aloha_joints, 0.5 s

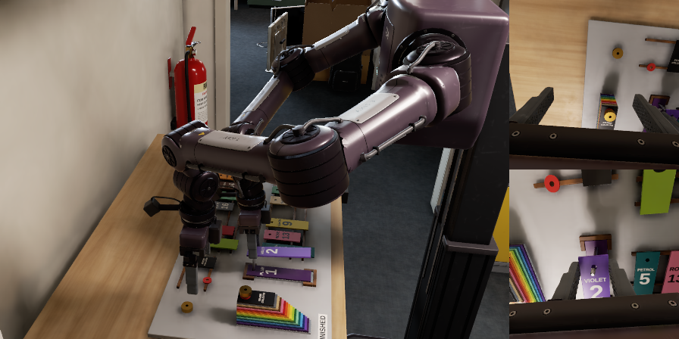R joints 58 6 -95 72 -70 -20 152, 381 57 830, -10 9 -99, 1 -100 -9, 39. L joints 76 53 -96 95 -74 -10 133, 466 267 935, 0 0 -100, 2 -100 0, 110. Torso joints 850. Base. Camera 262 1047 1632, 11 -86 -50, -99 -14 3
[1.326, 0.924, -1.670, 1.666, -1.285, -0.178, 2.317, 1.00, 1.021, 0.097, -1.650, 1.261, -1.218, -0.354, 2.645, 0.36, 0.850, 0.000, 0.000, 0.000]

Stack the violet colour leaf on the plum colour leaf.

[1.326, 0.923, -1.670, 1.666, -1.285, -0.178, 2.319, 1.00, 0.948, -0.012, -1.750, 1.090, -1.112, -0.472, 2.600, 0.30, 0.850, 0.000, 0.000, 0.000]
